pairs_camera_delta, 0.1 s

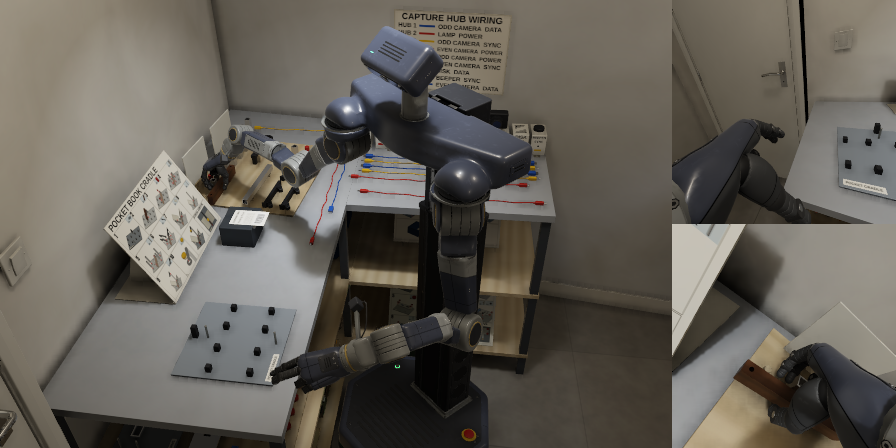R -422 -135 2259, 5 80 60, -97 -10 21, 37, tips 15 21 124, 24 73 125, 6 73 125, -10 41 66, -22 39 60. L -79 325 1397, -41 44 80, 87 -6 48, 96, tips 15 12 123, 23 -106 124, 6 -106 125, -10 -40 66, -21 -39 60. Base. Camera 1260, -5 -80 -60

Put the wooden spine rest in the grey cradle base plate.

R: position x=+0 y=+0 z=+0 grip=-9 thumb thumb_x=+0 thumb_y=+5 thumb_z=+0 index index_x=+0 index_y=-4 index_z=+0 middle middle_x=+0 middle_y=-4 middle_z=+0 ring ring_x=+0 ring_y=+0 ring_z=+0 little little_x=+1 little_y=+0 little_z=+0 | L: position x=+0 y=+0 z=+0 thumb thumb_x=+0 thumb_y=+0 thumb_z=+0 index index_x=-1 index_y=+0 index_z=+0 middle middle_x=+0 middle_y=+0 middle_z=+0 ring ring_x=+0 ring_y=+0 ring_z=+0 little little_x=+0 little_y=+0 little_z=+1 | base forward=+0 left=+0 turn_left=+0.0
